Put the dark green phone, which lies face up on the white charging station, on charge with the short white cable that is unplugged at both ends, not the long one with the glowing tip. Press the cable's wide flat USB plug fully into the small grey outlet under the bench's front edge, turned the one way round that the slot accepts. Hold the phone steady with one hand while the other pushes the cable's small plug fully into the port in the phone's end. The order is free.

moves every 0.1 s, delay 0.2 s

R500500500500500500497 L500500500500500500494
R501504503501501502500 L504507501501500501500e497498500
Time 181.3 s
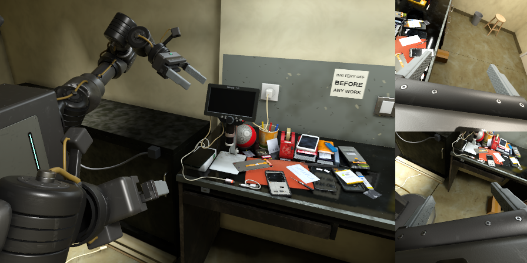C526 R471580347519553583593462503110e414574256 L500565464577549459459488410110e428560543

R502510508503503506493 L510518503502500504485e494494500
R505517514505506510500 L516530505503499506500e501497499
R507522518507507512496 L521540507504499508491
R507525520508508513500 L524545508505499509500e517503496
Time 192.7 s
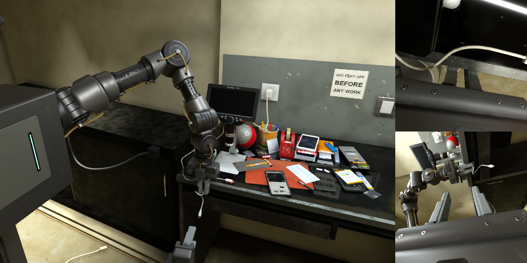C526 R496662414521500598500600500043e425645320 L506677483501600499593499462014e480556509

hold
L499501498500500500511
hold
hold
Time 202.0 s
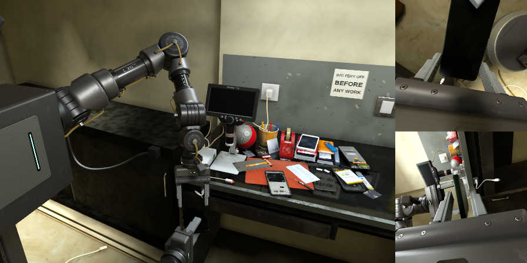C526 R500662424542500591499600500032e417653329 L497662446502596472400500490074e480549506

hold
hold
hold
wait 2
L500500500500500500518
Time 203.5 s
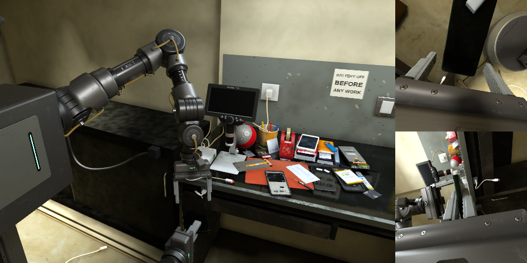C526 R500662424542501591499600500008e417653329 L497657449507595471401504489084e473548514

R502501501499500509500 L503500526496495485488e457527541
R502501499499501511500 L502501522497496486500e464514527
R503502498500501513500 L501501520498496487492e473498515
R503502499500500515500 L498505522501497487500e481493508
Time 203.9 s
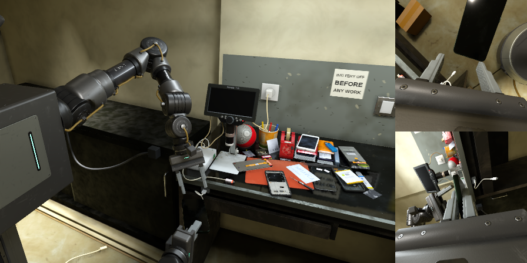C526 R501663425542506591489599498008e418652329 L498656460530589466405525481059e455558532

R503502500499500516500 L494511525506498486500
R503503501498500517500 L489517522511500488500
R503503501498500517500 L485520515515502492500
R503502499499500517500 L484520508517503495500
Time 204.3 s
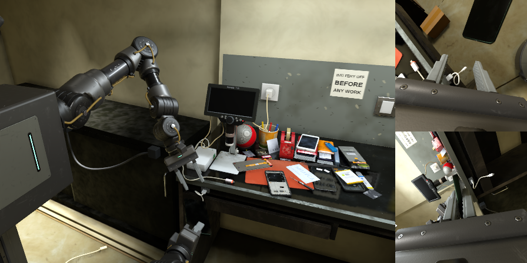C526 R502664424539517590466594497008e422649330 L497659470549582470413544480050e449558535

R503502499499500517500 L483521506518504496500
R503502500498500517500 L485520505518504496500
R502503500498500517500 L487520505518504496495
R502502500499500517500 L492520505517504496500
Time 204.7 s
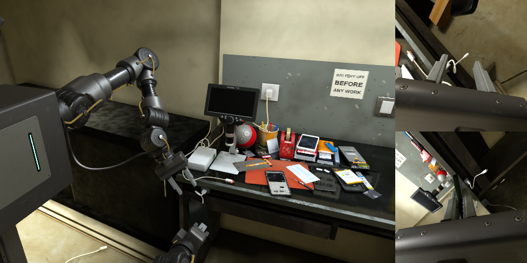C526 R504665424533529590443582495008e427644332 L491668474555583488416555497050e449573537

R503502499499500517500 L497519504517505496488
R503502499499500517500 L503519503517505496500e495557495
R502502500498500517500 L508519501517506496500e491566490
R501501500499500512500e515481504 L507514500512504497500e491552490
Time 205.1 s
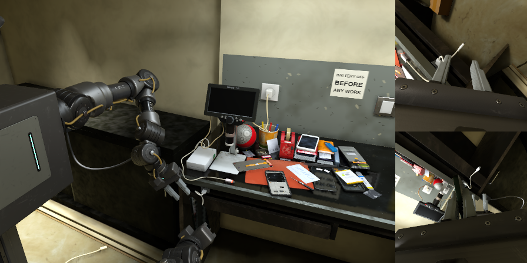C526 R505667424524538589424564493008e434636335 L488676475560580505421558518038e447597537

Re510489493 Le496523496
Re507493487 L500500501501500499500
Re506492487 Le500501500
Re506492487
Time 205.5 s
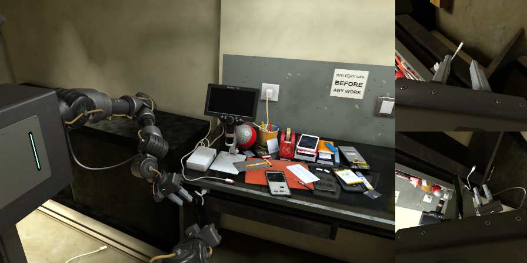C526 R506667424519543588415553493008e438629334 L491681476564576513424558529038e444611534

R500499500500500500500e508487485 Le502495501
Re507488487
Re506489490 L500500500e501497500
Re506488491 Le501496501
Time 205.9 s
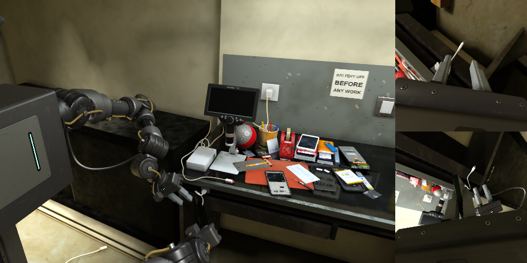C526 R505667424519543588415553492008e441625329 L491681476564576513425559530038e445611534

R500500500500500503500e507485496 L503503501503501499492e499512495
R501501499499500510500e508483507 L508511501510504498500e499538483
R502502500499500515500 L513517500515506497485
R502502501499500517500 L516519499516507495500
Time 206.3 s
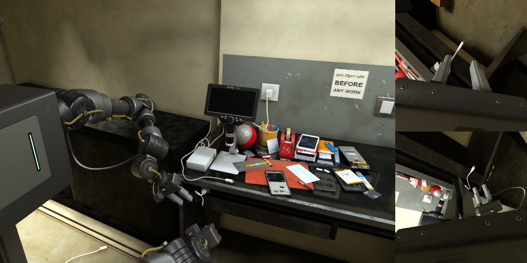C526 R505668424517544588414550492008e444619328 L491682476565575515425558533037e445617531

R502502500498500516500 L514518499515506495495e521525473
R501501499499500513500 L512514499513505496500e518512481
R501499500500500509500 L507510501509504498500e513504488
R500499500 L503504500504502499500e507501495
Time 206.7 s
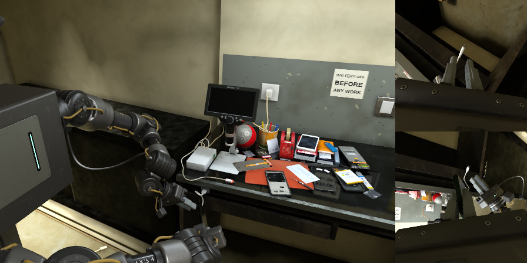C526 R507669424506548587404527491008e446612340 L498690475572566524433553552018e452629519

R500499500500500501500
L500499500
hold
hold
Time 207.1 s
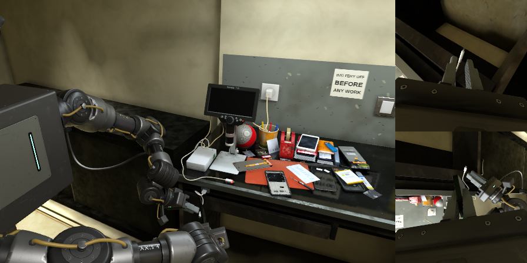C526 R507669424503549587403521491008e447610343 L499692475573563526436551557018e454629518

L502503499e515490496
Re500500495 L504506500499501501500e531480491
L506506503e539474487
L505508502499500502500e540475482
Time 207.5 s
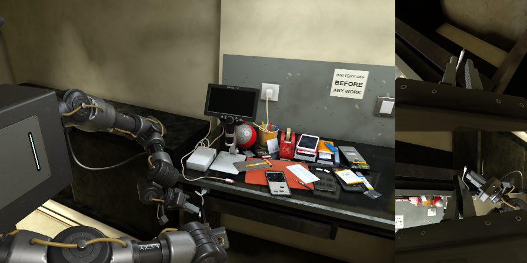C526 R506669424503549587403521491008e447610342 L500692475573563526436551557018e460625516

L505509503499500502500e540477474
L505509503e541478467
L505510501500500501500e543479457
L508505505e540478451
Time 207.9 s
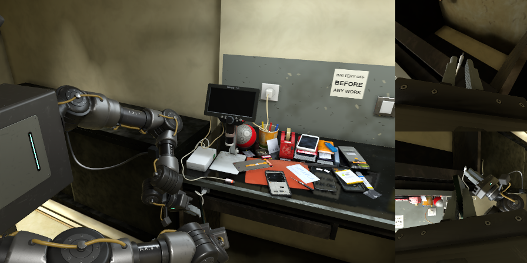C526 R506669424503549587403521491008e447610342 L502696476572565524436551557018e478615505

Re500501499 L509499508502499500500e526483466
L505498506502499499500e510492489
Le501500499
hold
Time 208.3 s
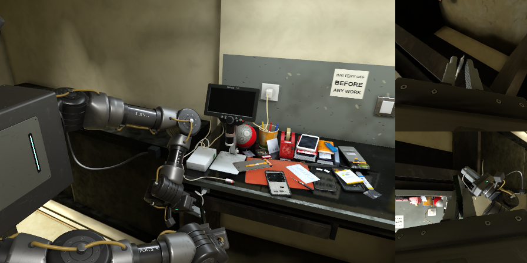C526 R507669424503549587403521491008e447611341 L505697477572565524436551557018e489608492

hold
L500500499500500501482
Le501498498
L500499500500500500500
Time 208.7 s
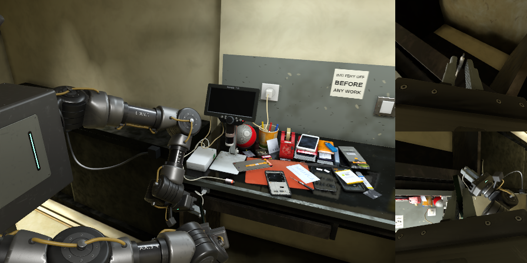C526 R507669424503549587403521491008e447610342 L505697478572564525435551557018e490608490

hold
hold
hold
hold
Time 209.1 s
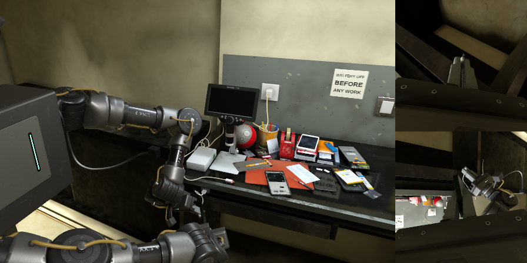C526 R507669424503549587403521491008e447610341 L505697478572565525435551557005e489608491

hold
L498499497498499501500e509493488
L497497498497498502500e517481478
L497497502498497503500e508473501
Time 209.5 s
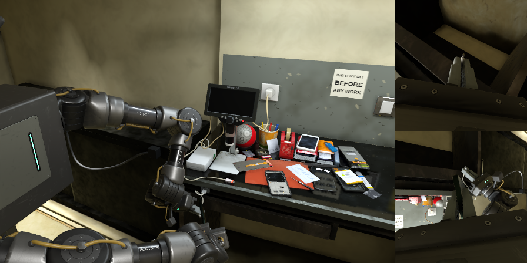C526 R507669424503549587403521491008e447610342 L505697478572565524435551556005e490607489

L497496501497497503500e492470534
L496492499493496505500e477467555
L495486495489494508500e470475557
L495483491487494509500e470484545
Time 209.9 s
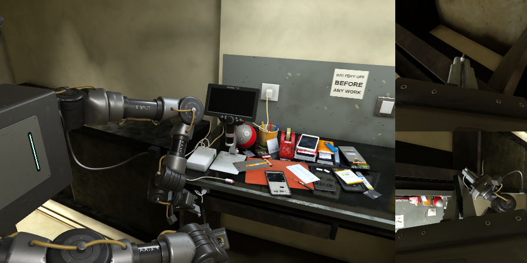C526 R507669424503549587403521491008e447611341 L504696479567570525429551549005e488595500

L496482492487493509500e474488534
L496483495487492509500e477489527
L495484496487492510500e479489522
L496484495488492510500e482492517
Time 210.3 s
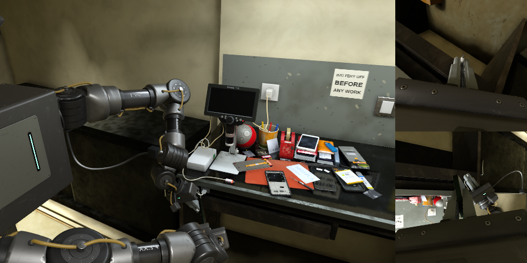C526 R507669424503549587403521491008e447610342 L502688476554583516418547531005e477589516

L498482492488492509500e484493515
L499482489488492509500
L501480487488491509500
L503479485488491510500
